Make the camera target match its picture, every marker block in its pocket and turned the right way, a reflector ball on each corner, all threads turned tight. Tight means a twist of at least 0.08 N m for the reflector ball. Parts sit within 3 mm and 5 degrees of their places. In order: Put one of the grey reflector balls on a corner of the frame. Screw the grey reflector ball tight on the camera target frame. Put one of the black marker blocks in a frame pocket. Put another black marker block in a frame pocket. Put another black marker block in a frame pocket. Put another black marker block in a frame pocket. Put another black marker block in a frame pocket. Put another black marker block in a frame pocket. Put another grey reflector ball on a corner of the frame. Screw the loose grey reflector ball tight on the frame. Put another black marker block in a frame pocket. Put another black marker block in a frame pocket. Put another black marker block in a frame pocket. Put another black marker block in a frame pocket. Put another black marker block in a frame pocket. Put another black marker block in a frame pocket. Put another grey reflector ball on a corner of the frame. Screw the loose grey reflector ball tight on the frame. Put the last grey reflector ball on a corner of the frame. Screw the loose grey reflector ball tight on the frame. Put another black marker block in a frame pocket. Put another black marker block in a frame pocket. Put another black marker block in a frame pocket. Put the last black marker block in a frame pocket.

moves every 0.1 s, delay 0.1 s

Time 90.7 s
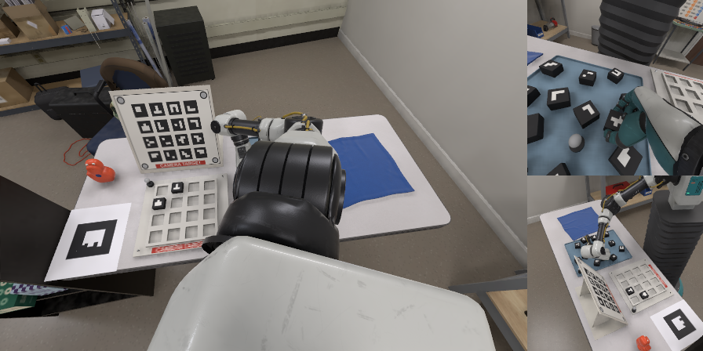C557 R494674366540591498496500400023t515520624i515573625m506544574r490540566l478539560e523597341 E425557

R500496499t501514497i502486497m500500497r500500497l501500497
R500490499t502519496i502483496
R499481499m500500497r500500497l501500497
R499471500t502519496i502482496m500500497r500500497l501500497
R499463500m500500497
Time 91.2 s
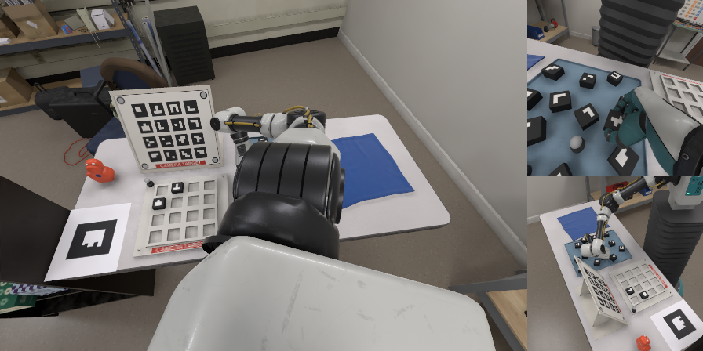C557 R494668366540591499496500400021t515522624i515571625m506544570r490540562l479539556e525590345 E425557

R496459499m500500497r500500497l500500498
R493461498500500500500m500500497r500500497l500500498
R494474498
Rm500500497r500501497l500501498
hold
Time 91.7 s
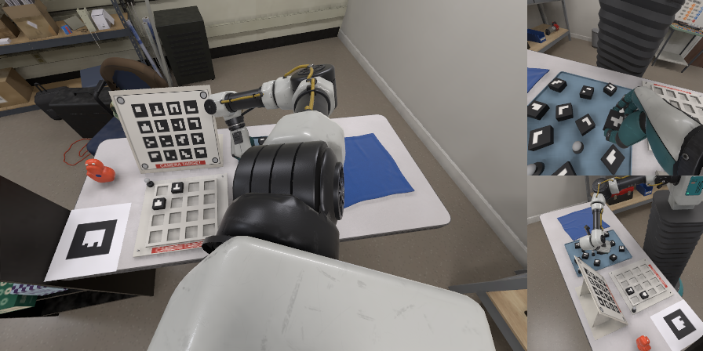C557 R492654366541591499496501400021t515522624i515571625m507544566r490540559l479539553e526572353 E425557

R500498499
Rm500501498r500501499l500501499
B497500499
B488501498
Rr499501499l500501500 B475502496
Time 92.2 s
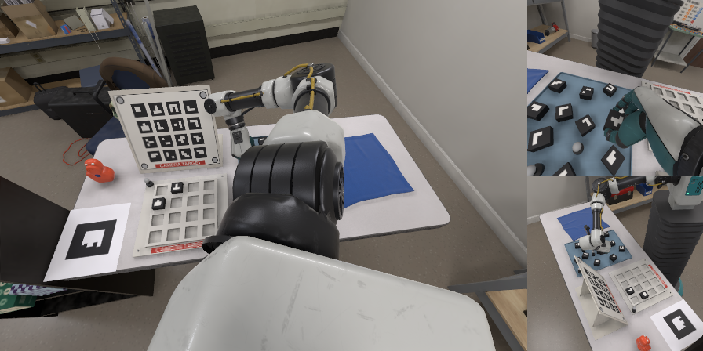C557 R492654365541591498496500400021t515522624i515571625m507545563r490542557l478541551e528571352 E425557

B462503494
B452504493
B444505492
B439506490
B438506490
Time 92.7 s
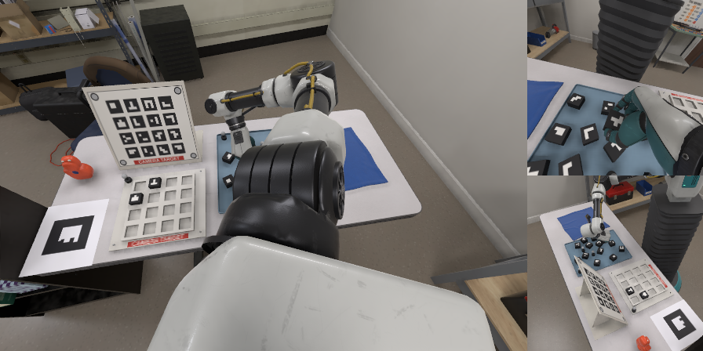C557 R492654366541591499496500400021t515522624i515571625m507545563r490542556l478542551e523570354 E425557

B438506490
R499498499 B442505491
B449505492
B459504493
B470503495
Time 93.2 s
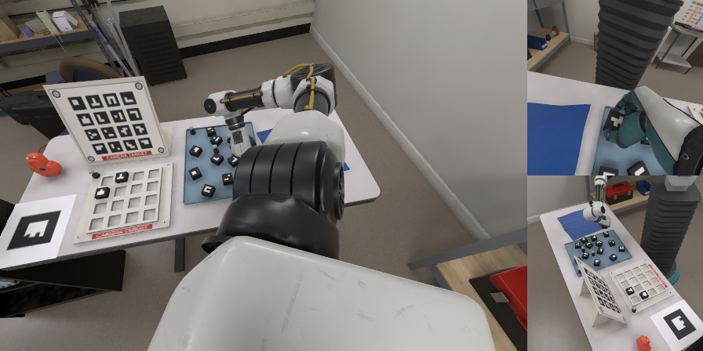C557 R491654366540592499496500400021t515522624i515571625m507545563r490542556l478542551e524572353 E425557

B483501498
hold
hold
hold
hold
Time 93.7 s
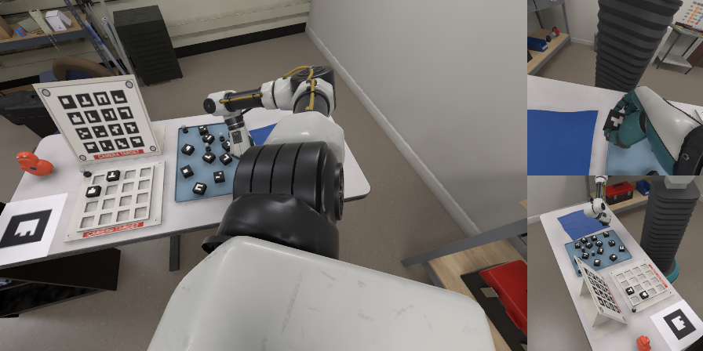C557 R491654366540591498496500400021t515522624i515571625m507545563r490542556l478542551e526573352 E425557

hold
hold
hold
hold
hold
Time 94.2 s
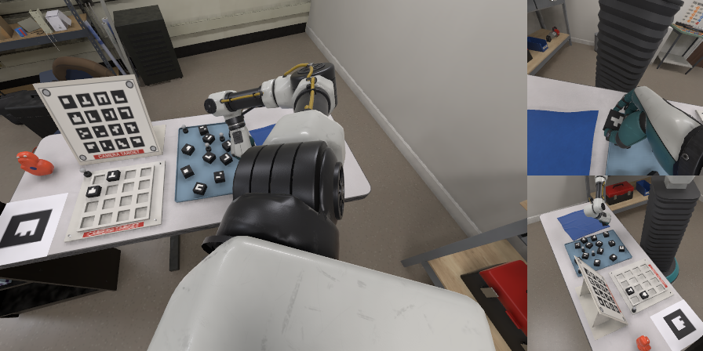C557 R492654366540591499496500400021t515522624i515571625m507545563r490542556l478542551e526571353 E425557

E507498
E529493
E559486
E583480
E587479
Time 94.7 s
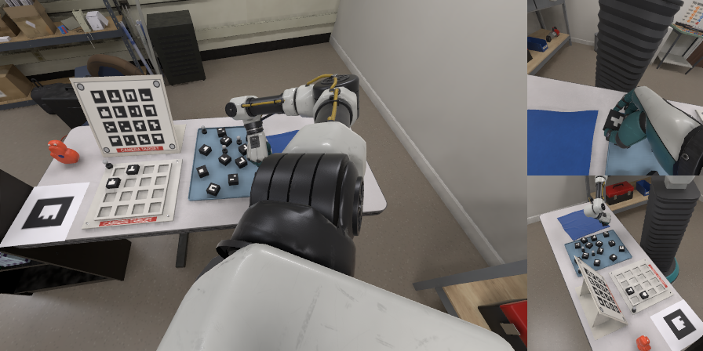C555 R511654365540591493481500402021t515522624i515571625m507545563r490542556l478542551e544572347 E433555

E568484
hold
hold
hold
hold
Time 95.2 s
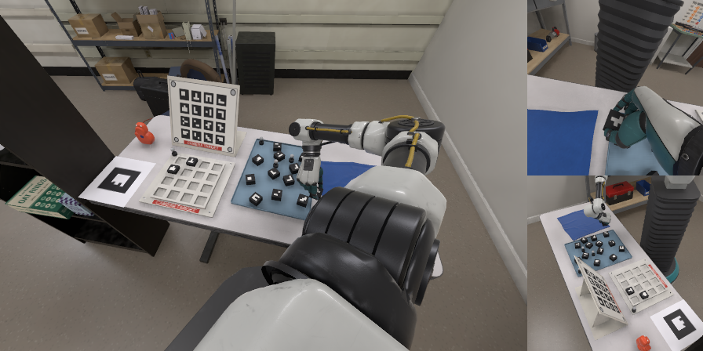C551 R548656354536591482454500411021t515522624i515571625m507545563r490542556l478542551e574573328 E450551

hold
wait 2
R493498500500502500500
R485498501500505500500
R471499504500510500500
R457500507500515500500
